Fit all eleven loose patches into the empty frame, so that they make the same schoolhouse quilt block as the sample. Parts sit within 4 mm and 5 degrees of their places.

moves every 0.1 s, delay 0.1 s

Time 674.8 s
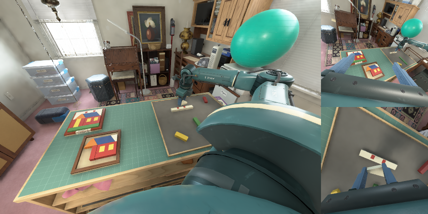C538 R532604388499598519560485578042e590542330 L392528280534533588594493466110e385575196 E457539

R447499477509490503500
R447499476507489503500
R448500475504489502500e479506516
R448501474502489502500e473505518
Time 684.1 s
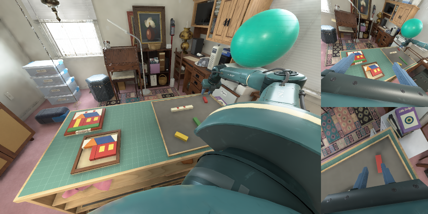C538 R584607420502592538600499497037e594541326 L392528280534533588594493466110e385575196 E457539

R504511502
R500507500
R500504500
hold
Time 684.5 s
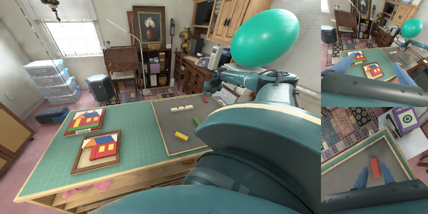C538 R588612422502592539600500495037e592542328 L392528280534533588594493466110e385575196 E457539

hold
hold
R499508499500501500500
R498515499
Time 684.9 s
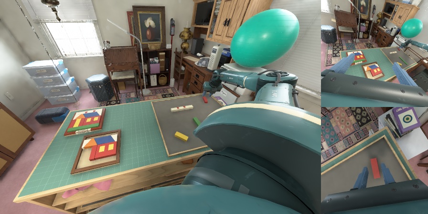C538 R588612422502592539600500494037e592542328 L392528280534533588594493466110e385575196 E457539

R498518500
R500515501
R501510500
R500505500
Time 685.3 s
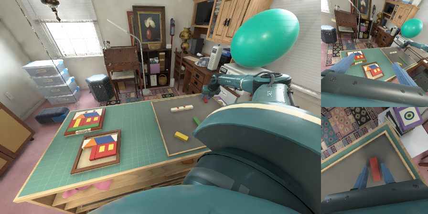C538 R587619422502592539600500494037e591544329 L392528280534533588594493466110e385575196 E457539

R499502500
hold
hold
R501500500501500500476
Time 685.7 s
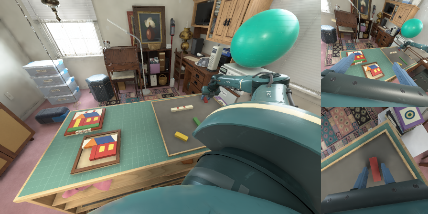C538 R587620422502592539600500494037e590544330 L392528280534533588594493466110e385575196 E457539

hold
hold
hold
hold
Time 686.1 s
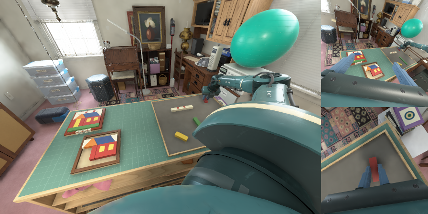C538 R587620422502592540600500494020e591544329 L392528280534533588594493466110e385575196 E457539

hold
hold
R500500500499500500490
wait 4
R499490500
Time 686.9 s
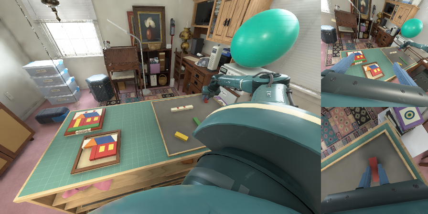C538 R587620422502592539600500494020e591544330 L392528280534533588594493466110e385575196 E457539

R497480498
R486470490
R472468482500499499500
R460473475500498499500
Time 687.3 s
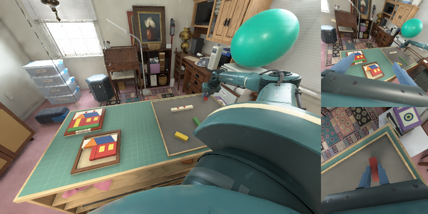C538 R583611419503592539600500494020e593542327 L392528280534533588594493466110e385575196 E457539

R454483471499498499500e512496488
R452491469499498499500e508499492
R451496469498497500500e503500497
R450499469498497500500e499500501
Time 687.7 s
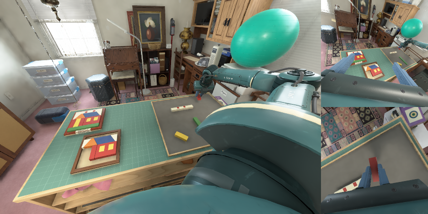C538 R564604407503592539600498497020e598539321 L392527280534533588594493466110e384575196 E457539

R450501468498497500500
R449500468497497501500
R450500468497497502500
R450500468497497502500
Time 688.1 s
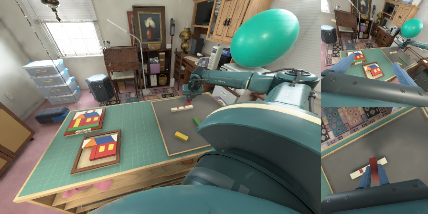C538 R543604394501593536600499501020e597539322 L392528280534533588594493466110e385575196 E457539

R450500468497497503500
R449500469497497504500
R449500469498497504500
R450499468498497504500
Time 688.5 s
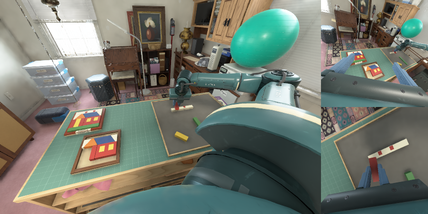C538 R523604381495594533600503505020e593541328 L392528280534533588594493466110e385575196 E457539

R450499468498496504500
R450500468498496504500e474506520
R449500468497497504500
R449499469497497504500
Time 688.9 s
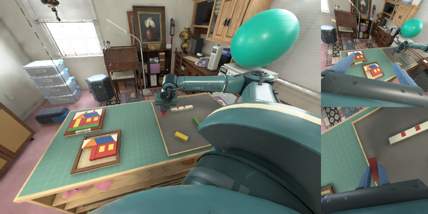C538 R501603368488595530599509510020e583545335 L392528280534533588594493466110e385575196 E457539

R449500468497496504500
R450499469498496504500
R450499468498497504500
R450500468498497503500e452507514
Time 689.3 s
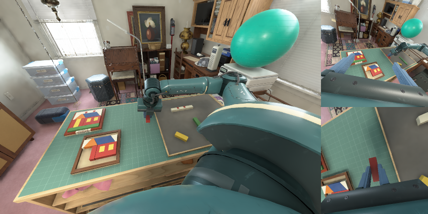C538 R480603355482595526598515514020e568549344 L392528280534533588594493466110e385576196 E457539

R450500469499497502500e449505512
R451500469501498500500
R452501469502498498500
R451501469503498497500
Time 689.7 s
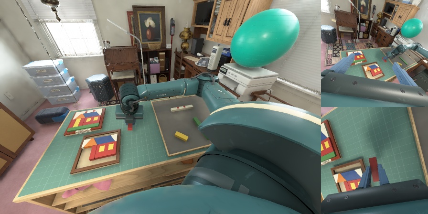C538 R460603341480595525597516518020e546552349 L392527280534533588594493466110e384575196 E457539

R452501470504498497500
R452501470505498496500
R452501470505499495500
R452503469505499495500
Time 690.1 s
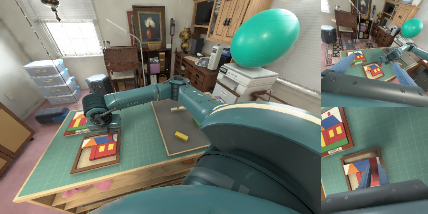C538 R439603329485594531597509521020e519554346 L392527280534533588594493466110e384575196 E457539

R453505470505499495500
R456506472505498497500
R459508474504498498500
R468511480502498499500
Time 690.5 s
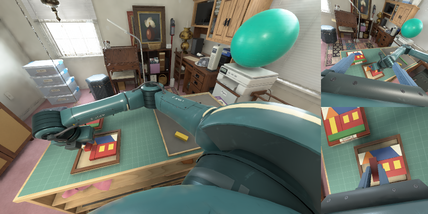C538 R420605317490592537597501523020e494554334 L392527280534533588594493466110e385575196 E457539

R477513485
R488513493
R496511498
R500507500
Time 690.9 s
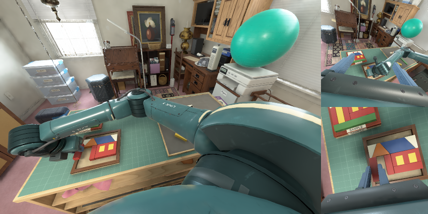C538 R412610312491592538597500524020e484556325 L392527280534533588594493466110e385575196 E457539

R500503501
hold
hold
R500500500
hold
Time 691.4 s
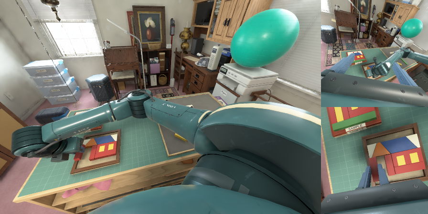C538 R412612312490592538597500524020e484557325 L392527280534533588594493466110e384575196 E457539

hold
R500503500
R500506500501500499500
R500509501
R500510500
R500510500
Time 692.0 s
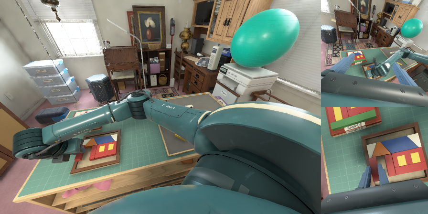C538 R412614312491592539597499524020e483557325 L392527280534533588594493466110e385575196 E457539

R500508500
R500506500
R500504500
R499502500
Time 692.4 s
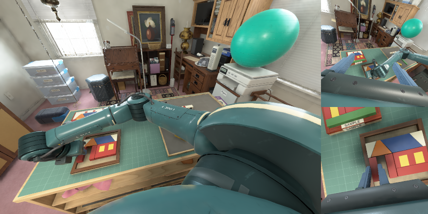C538 R412617312491592539597499524020e484559324 L392527280534533588594493466110e384575196 E457539

R498501500
hold
hold
hold
